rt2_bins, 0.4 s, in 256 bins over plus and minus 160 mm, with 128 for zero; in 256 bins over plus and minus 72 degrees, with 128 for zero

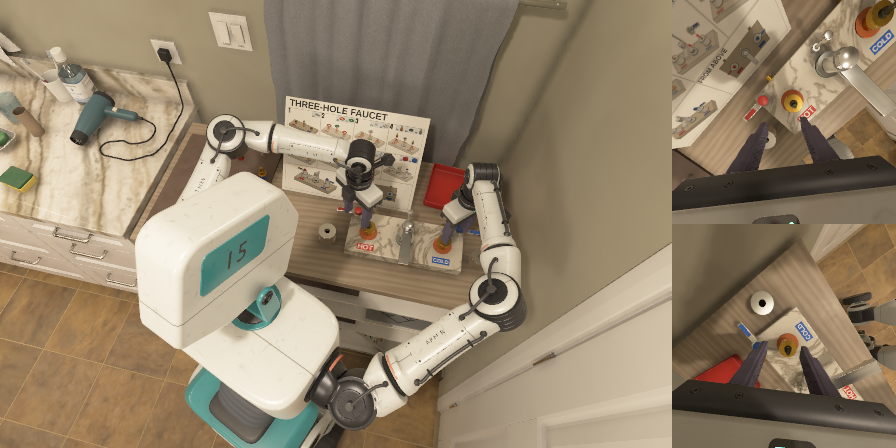R 575 -232 123, 1 0 -100, -91 41 -1, 58. L 470 20 126, -1 0 -100, -28 -96 0, 59. Base. Camera -54 -275 1115, 41 29 -86, 56 -83 -1

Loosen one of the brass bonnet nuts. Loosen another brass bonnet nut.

0 126 139 94 128 129 120 139 141 106 100 128 128 95 138 128 128 128
